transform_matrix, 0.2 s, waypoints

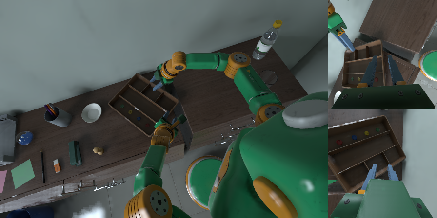R 525 -237 109, 53 16 -83, 67 -69 28, 31. L 376 -125 114, 21 -63 -75, -90 17 -40, 31. Camera 232 66 784, 26 -29 -92, -88 -46 -10
right matrix: 0.528 0.665 0.528 0.525 0.705 -0.690 0.164 -0.237 0.474 0.285 -0.833 0.109; gripper: 0.031
left matrix: -0.379 -0.901 0.212 0.376 -0.761 0.173 -0.626 -0.125 0.527 -0.399 -0.751 0.114; gripper: 0.031

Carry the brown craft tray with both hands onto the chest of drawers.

right matrix: 0.530 0.664 0.528 0.525 0.702 -0.693 0.166 -0.237 0.476 0.283 -0.833 0.109
left matrix: -0.379 -0.901 0.212 0.379 -0.760 0.173 -0.626 -0.124 0.527 -0.399 -0.750 0.109
